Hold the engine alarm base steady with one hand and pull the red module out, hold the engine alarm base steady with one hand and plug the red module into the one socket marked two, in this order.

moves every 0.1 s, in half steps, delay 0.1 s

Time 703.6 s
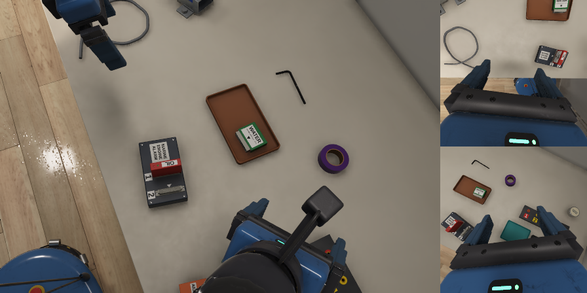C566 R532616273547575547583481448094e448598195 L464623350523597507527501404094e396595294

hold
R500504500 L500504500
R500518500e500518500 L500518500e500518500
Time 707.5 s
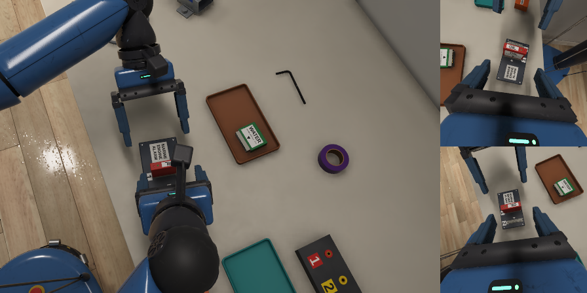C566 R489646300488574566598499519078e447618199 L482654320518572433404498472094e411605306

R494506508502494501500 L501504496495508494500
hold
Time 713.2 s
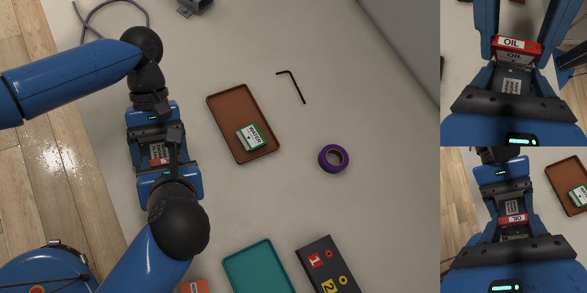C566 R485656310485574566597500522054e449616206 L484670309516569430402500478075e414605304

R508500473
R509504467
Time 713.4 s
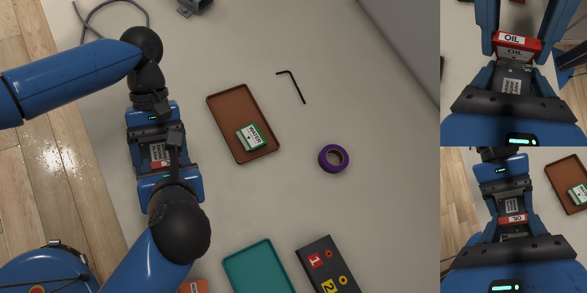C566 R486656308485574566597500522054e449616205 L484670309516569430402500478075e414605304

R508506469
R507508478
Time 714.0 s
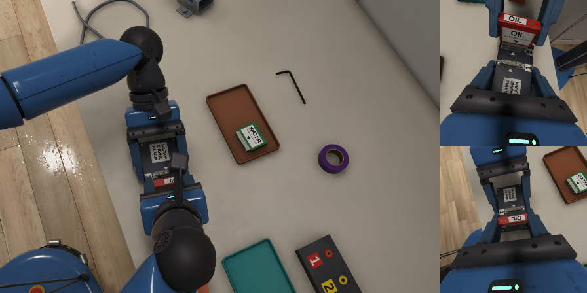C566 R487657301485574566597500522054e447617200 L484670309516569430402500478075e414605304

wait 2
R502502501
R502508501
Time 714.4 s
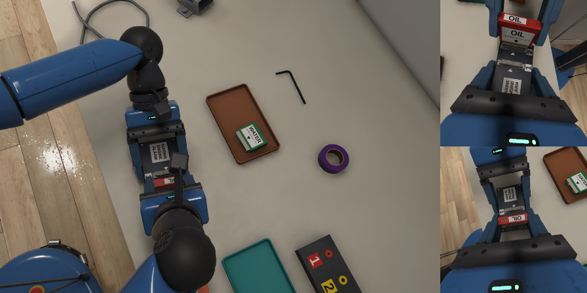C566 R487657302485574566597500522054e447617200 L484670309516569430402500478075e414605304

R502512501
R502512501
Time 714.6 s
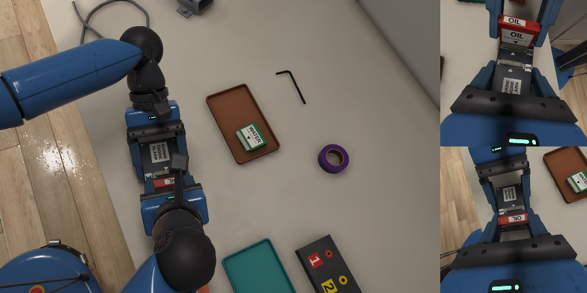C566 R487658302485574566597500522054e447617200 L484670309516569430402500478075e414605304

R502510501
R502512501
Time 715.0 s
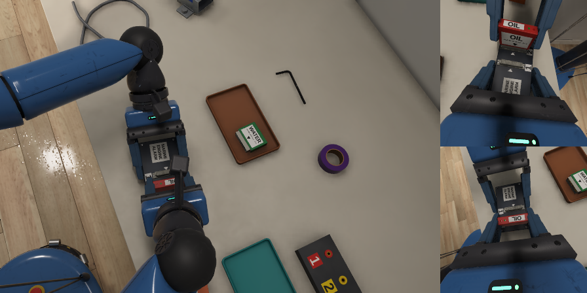C566 R487659302485573566597500523054e447617200 L484670309516569430402500478075e415605304

R502522501
R502522501
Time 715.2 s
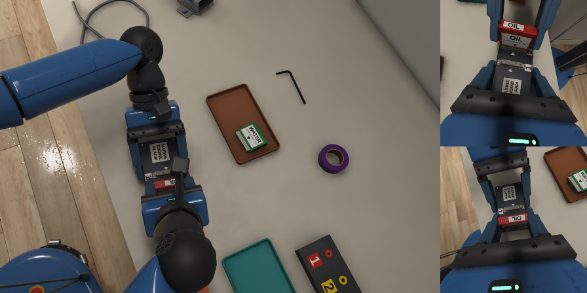C566 R487660302485573567597500523054e447617200 L484670309516569430402500478075e415605304

R502522501
R502514501497500500500
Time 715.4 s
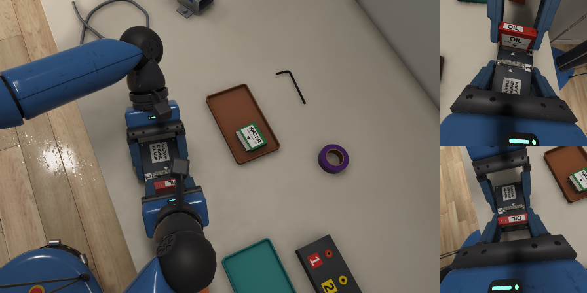C566 R487661302485572567597500523054e447617200 L484670309516569430402500478075e415604304

R502508501
R502502501
R502498501
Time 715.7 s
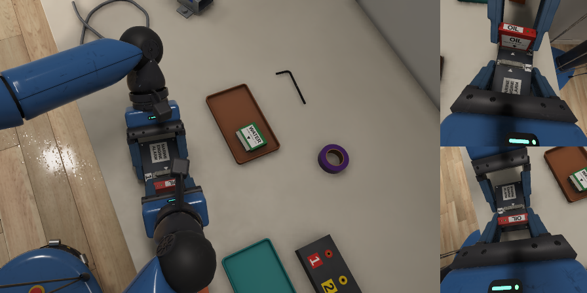C566 R487661302485573567597500523054e447617200 L484670309516569430402500478075e415605304

hold
hold
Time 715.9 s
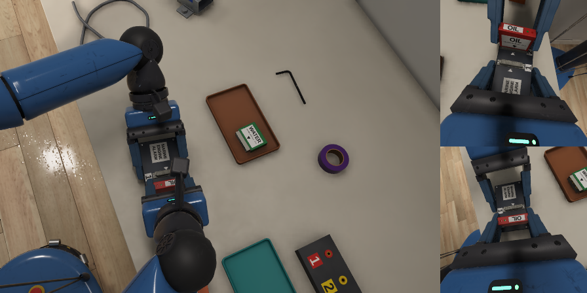C566 R487661302485573566597500523054e447617200 L484670309516569430402500478075e414605304

R502498501500500500514 L500504500500500500511
R502500501500500500524 L500500500500500500519
hold
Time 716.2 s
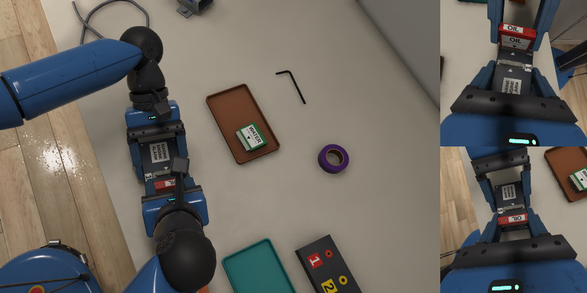C566 R487661302485573566597500523054e447617200 L484670309516569430402500478075e414605304

R500500500
hold
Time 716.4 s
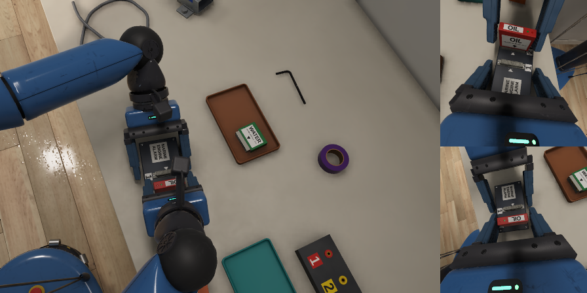C566 R488661302485573566597500523071e447617200 L484670309516569430402500478093e414605304

R498498496 L497496500
R502482484 L495480514
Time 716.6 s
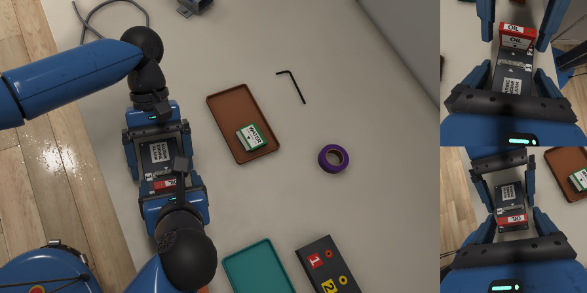C566 R488661302485573566597500523078e447617200 L484670309516569430402500478094e414605304

R506462472 L492462527
R507442463 L491442538
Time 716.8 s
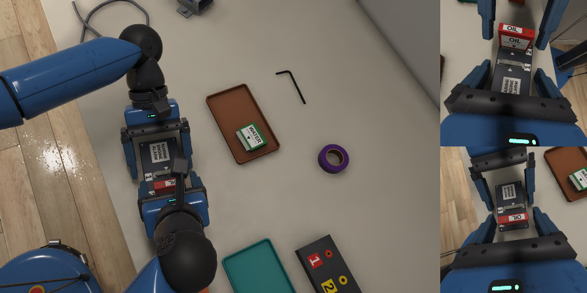C566 R488659300485573566597500523078e447618199 L483668310516569430402500478094e414605304

R508430459 L491430543
R510430463 L490432540
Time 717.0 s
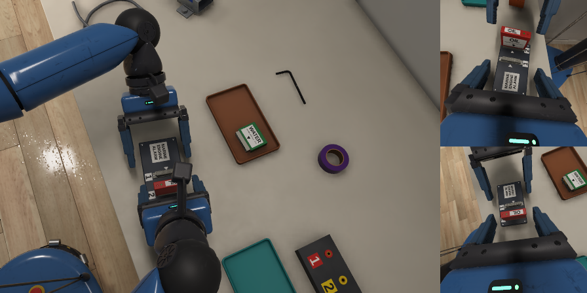C566 R489653296485573566597500523078e446618197 L482662314516569430403500478094e413605305

R506440472 L492444531
R502466484 L497468518
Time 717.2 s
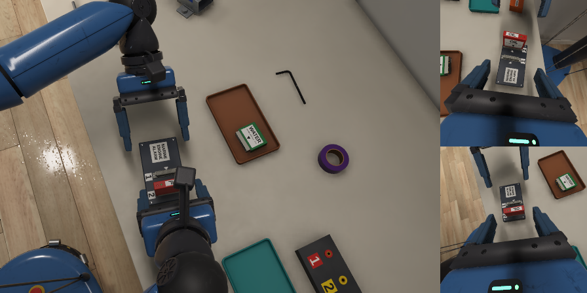C566 R490645292485573567597500522078e446618196 L481654319516569430403500478094e413604307

R501490496
L500500500
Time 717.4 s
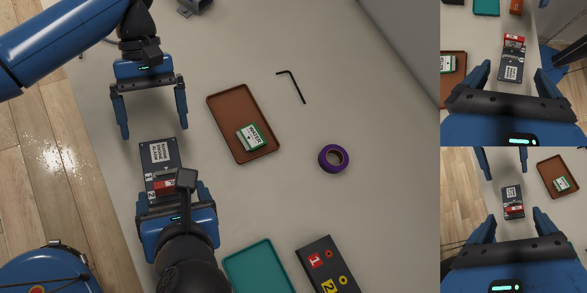C566 R490640290485573566597500523078e446618195 L481650321516570430403500478094e413604308

hold
hold
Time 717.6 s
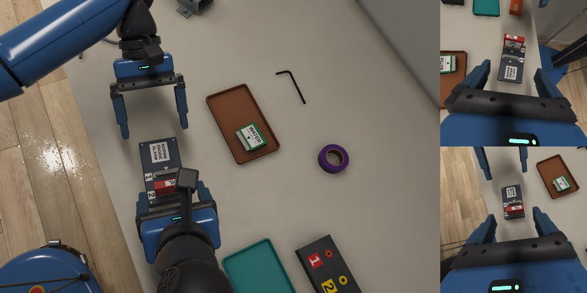C566 R490640290485573566597500523078e446618195 L481650321516569430402500478094e413603309

hold
R498498499
hold
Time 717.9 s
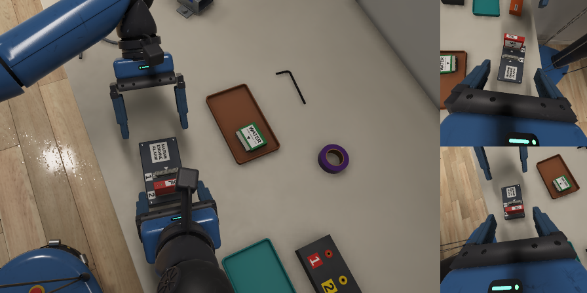C566 R490640290485573566597500523078e446618195 L481650321516569430402500478094e413603309

R498500499
hold
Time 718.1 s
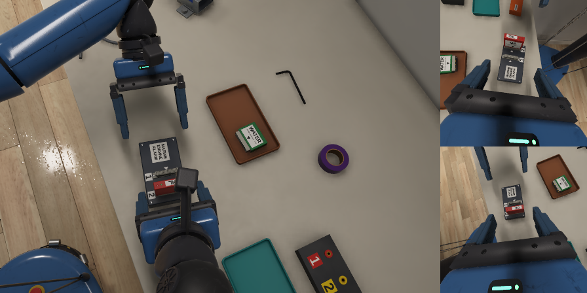C566 R490640290485573566597500523078e446618195 L481650321516569430402500478094e413603309

hold
hold
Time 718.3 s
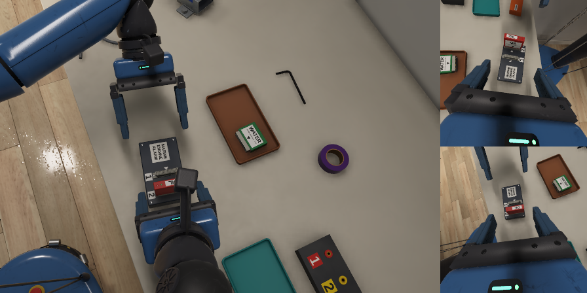C566 R490640290485573566597500523078e446618195 L481650321516569430402500478094e413603309

hold
hold
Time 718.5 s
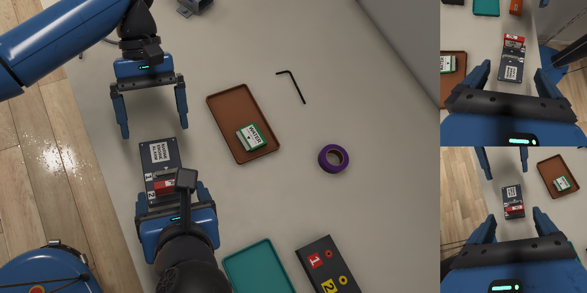C566 R490640290485573566597500523078e446618195 L481650321516569430402500478094e413603309

hold
hold
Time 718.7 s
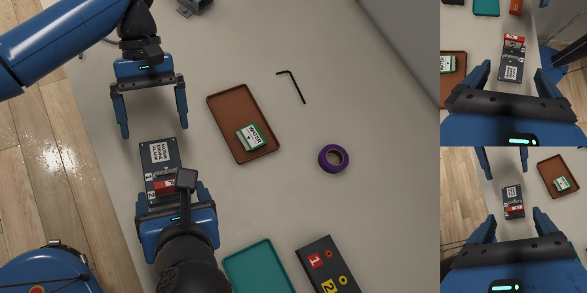C566 R490640290485573566597500523078e446618195 L481650321516569430402500478094e413603309

done
